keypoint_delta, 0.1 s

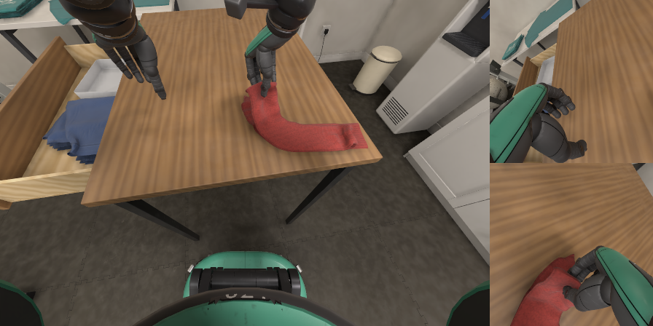R 42 268 361, 15 96 -24, -51 28 81, 1, tips 15 42 123, 21 58 125, 4 57 125, -13 54 121, -27 56 109. L -184 223 326, 0 100 1, 50 1 -87, 52, tips 15 -13 124, 21 -80 125, 4 -80 125, -12 -81 122, -28 -83 109. Base. Head 0 46. Camera 1185, 0 86 51, 100 0 0

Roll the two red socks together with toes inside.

R503506501487506513494501507t505535478i499479490m500489495r500499500l500499500 L500500500t500501500i500500500m500500500r500500500l500500500 B500500500 E500499
